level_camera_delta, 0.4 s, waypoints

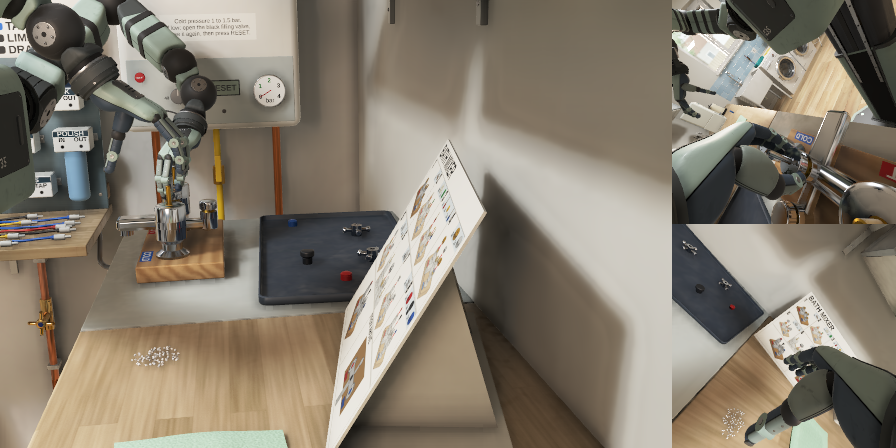R -257 184 1004, 0 100 0, 100 0 0, 81, tips 13 -10 103, 18 89 104, 3 90 105, -11 90 102. L -310 303 1387, -3 100 -6, 25 7 97, 28, tips 13 -20 104, 19 -61 105, 5 -60 105, -8 -34 51. Base. Camera 433, -1 26 97, 100 2 0

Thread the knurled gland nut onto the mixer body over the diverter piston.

R500500499500500500500 L499500499497601494485t501487497i500506499m500507498r500500499 B500500500
